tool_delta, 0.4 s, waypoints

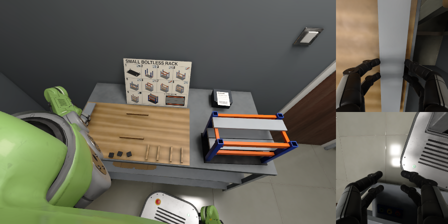R 252 1109 -29, 19 98 -8, -98 19 2, 40, tips 18 -28 147, 18 28 147, -18 28 147, -18 -28 147. L -539 779 465, 0 100 -1, -100 0 8, 51, tips 18 34 146, 18 -33 146, -18 -33 147, -18 34 146. Base. Head 20 55. Camera 1625, 0 82 57, 100 0 0

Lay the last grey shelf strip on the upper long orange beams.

R500500500500500500501t500500501i500500500m500500500r500500500 L500500483500500500485t500492498i500513498m500513497r500487497 B500500500
